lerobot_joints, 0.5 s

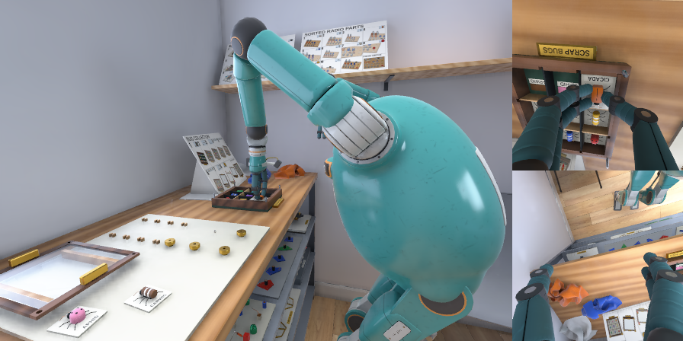R joints 139 116 -82 129 124 -109 -43, 291 -358 245, 0 0 -100, 0 100 0, 126, tips 0 -75 146, 12 74 147, -12 74 147. L joints 156 40 -136 118 -53 33 172, 416 55 52, 5 -9 -99, -21 97 -10, 11, tips 0 14 146, 12 -15 147, -12 -15 147. Torso joints 419. Base. Camera -43 822 299, 51 -84 -17, -86 -52 -3
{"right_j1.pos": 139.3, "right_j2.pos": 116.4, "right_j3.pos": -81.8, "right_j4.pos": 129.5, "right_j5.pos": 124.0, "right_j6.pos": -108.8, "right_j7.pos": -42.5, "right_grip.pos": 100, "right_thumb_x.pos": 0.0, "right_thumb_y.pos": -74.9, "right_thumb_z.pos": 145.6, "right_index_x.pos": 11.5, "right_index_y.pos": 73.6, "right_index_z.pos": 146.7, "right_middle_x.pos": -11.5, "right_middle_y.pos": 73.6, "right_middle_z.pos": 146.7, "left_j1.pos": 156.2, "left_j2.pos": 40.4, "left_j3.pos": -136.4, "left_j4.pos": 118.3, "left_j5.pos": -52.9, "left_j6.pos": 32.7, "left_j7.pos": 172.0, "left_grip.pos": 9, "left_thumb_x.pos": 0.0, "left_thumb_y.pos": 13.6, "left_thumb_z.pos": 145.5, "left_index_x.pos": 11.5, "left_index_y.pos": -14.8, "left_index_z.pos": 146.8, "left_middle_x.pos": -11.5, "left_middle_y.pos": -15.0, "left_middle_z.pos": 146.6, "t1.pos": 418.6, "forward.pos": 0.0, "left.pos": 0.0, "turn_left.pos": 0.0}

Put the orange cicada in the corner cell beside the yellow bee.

{"right_j1.pos": 139.3, "right_j2.pos": 116.5, "right_j3.pos": -81.8, "right_j4.pos": 129.5, "right_j5.pos": 124.0, "right_j6.pos": -108.8, "right_j7.pos": -42.6, "right_grip.pos": 100, "right_thumb_x.pos": 0.0, "right_thumb_y.pos": -74.9, "right_thumb_z.pos": 145.6, "right_index_x.pos": 11.5, "right_index_y.pos": 73.6, "right_index_z.pos": 146.8, "right_middle_x.pos": -11.5, "right_middle_y.pos": 73.6, "right_middle_z.pos": 146.8, "left_j1.pos": 152.6, "left_j2.pos": 39.2, "left_j3.pos": -134.3, "left_j4.pos": 114.2, "left_j5.pos": -49.9, "left_j6.pos": 37.5, "left_j7.pos": 169.0, "left_grip.pos": 0, "left_thumb_x.pos": 0.0, "left_thumb_y.pos": 4.4, "left_thumb_z.pos": 141.9, "left_index_x.pos": 11.5, "left_index_y.pos": -7.6, "left_index_z.pos": 144.6, "left_middle_x.pos": -11.5, "left_middle_y.pos": -8.2, "left_middle_z.pos": 143.7, "t1.pos": 418.5, "forward.pos": -0.1, "left.pos": 0.0, "turn_left.pos": 0.0}
